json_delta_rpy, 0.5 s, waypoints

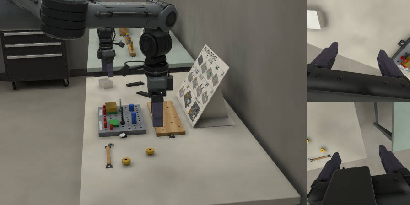R 401 -355 307, 0 0 -100, 0 -100 0, 94. L 200 659 134, 0 -1 -100, 32 -95 1, 94. Base. Camera 349 -1533 793, 3 93 -35, 100 -4 -2

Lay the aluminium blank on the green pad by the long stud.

{"right": {"position": {"x": 0.1, "y": 0.0, "z": 0.1}}, "left": {"position": {"x": -25.7, "y": 166.3, "z": 35.7}, "rotation": {"roll": 0.5, "pitch": 0.0, "yaw": 9.8}}, "base": {"forward": 0.1, "left": 0.0, "turn_left": 0.0}}
